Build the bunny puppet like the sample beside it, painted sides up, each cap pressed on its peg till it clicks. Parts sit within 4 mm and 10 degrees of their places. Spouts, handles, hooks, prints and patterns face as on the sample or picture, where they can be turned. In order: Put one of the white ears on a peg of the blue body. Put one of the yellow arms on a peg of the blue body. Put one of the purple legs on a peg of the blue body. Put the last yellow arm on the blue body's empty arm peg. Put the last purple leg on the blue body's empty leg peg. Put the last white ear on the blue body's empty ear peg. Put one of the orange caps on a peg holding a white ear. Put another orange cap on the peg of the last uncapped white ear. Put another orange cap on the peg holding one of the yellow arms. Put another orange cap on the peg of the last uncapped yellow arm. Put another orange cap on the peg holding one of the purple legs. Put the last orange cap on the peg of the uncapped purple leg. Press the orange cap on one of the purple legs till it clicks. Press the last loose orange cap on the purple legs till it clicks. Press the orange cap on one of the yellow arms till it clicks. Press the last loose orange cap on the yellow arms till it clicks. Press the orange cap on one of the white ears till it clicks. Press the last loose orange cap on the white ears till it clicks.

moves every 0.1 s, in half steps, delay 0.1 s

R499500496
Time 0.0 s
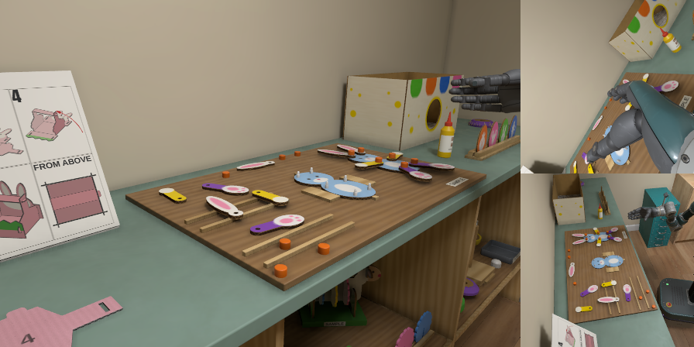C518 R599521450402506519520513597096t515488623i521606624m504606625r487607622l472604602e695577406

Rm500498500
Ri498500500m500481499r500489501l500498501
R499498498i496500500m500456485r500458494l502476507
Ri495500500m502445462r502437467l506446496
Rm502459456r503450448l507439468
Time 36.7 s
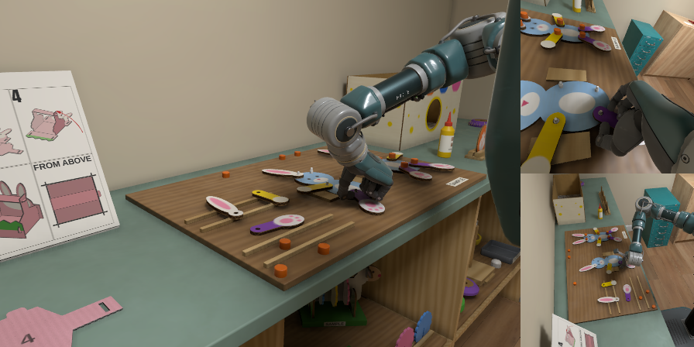C518 R550578445492594533597499525012t518528606i518565608m506545563r490543556l478542551e600502440

hold
Rt499503498i501495498
R499500498t500501500i500499500
Rt500499500i500501500
R499498498t500498500i500502500
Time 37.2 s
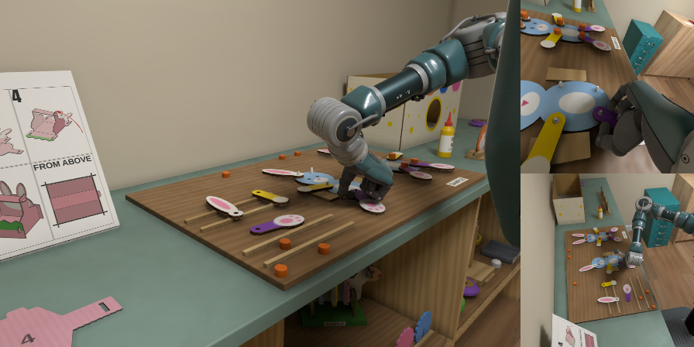C518 R550578445492594533597499525012t518528606i517566608m506545563r490543556l478542551e600502440

Rt500497501i500502500
R501496497t500497501i500502500
R501492496t499495500i499506500m500499503r500499502l500499501
R497486497m500499506r500497503l500500503
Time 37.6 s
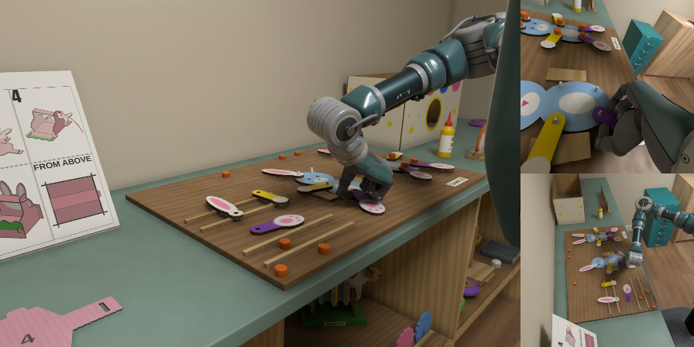C518 R551577445492594533597499525020t517523607i517571608m506544565r490542557l478541552e600502440

R482476497497496499500m500498507r500498506l501498505e485466501
R461466498493488498500m500500506r500499504l500499503e466460499
R425464497485476494500m500500505l501498504e440450497
R398472496478466490500r500500502e418460493
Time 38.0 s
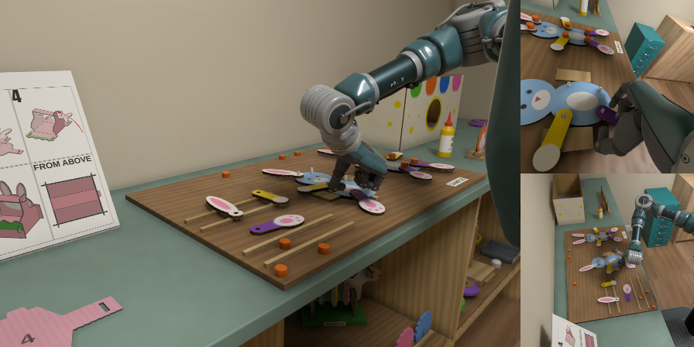C518 R540571444492597524593499537022t517521607i517573608m506544573r490540562l478539557e593495440

R379482496473460488500m500500502r500499503l501499503e406474489
R374496495472456486500r500500502
R377508497473456483500r500500502
R384516494477460482500
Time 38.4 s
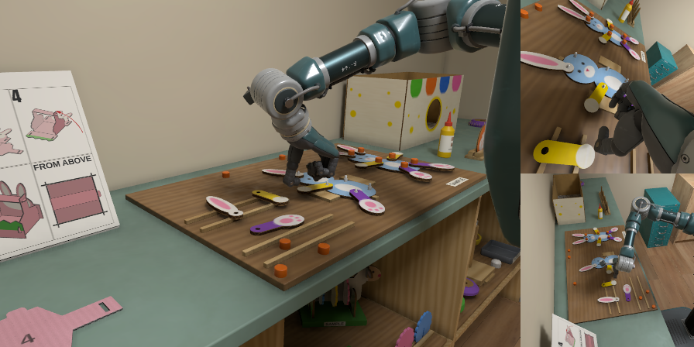C518 R517571443497600505580499560022t517521607i517573608m506544574r490540564l479539559e572492437

R411520493483470487500r500500502
R441520494491482492500l500500501
R474512498497492497500
R493504498500496500500
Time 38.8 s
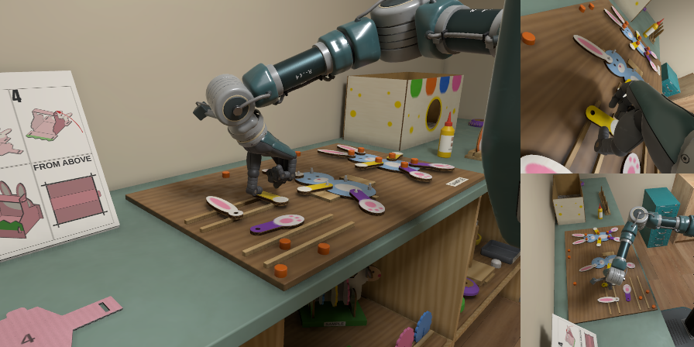C518 R503574442505600497569499572022t517521607i517573608m506544574r490540566l479539560e559495432

hold
hold
R502504499
R502512499
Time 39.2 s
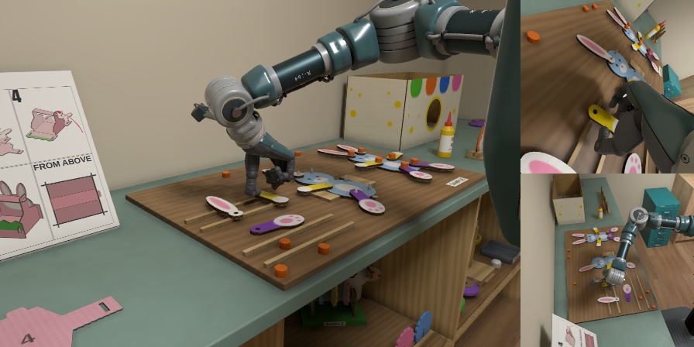C518 R503575443504600497569499572022t517521607i517573608m506544574r490540566l479539560e559496432

R502516499
R499514498
hold
hold
